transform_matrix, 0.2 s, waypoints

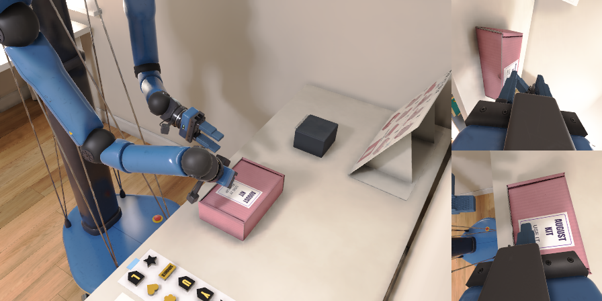R 575 -8 98, 0 64 -77, 100 0 0, 0. L 486 56 156, 97 -1 -26, 26 0 97, 40. Base. Camera 1059 -745 937, -43 64 -64, 83 56 0
right matrix: 0.000 1.000 0.000 0.575 0.768 0.000 0.641 -0.008 0.641 0.000 -0.768 0.098; gripper: 0.000
left matrix: 0.008 0.261 0.965 0.486 1.000 -0.001 -0.008 0.056 -0.001 0.965 -0.261 0.156; gripper: 0.040
base: 0.000 0.000 0.000

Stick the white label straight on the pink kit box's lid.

right matrix: 0.000 1.000 0.000 0.574 0.768 0.000 0.641 -0.007 0.641 0.000 -0.768 0.103
left matrix: 0.006 0.263 0.965 0.486 1.000 0.001 -0.007 0.056 -0.002 0.965 -0.263 0.156
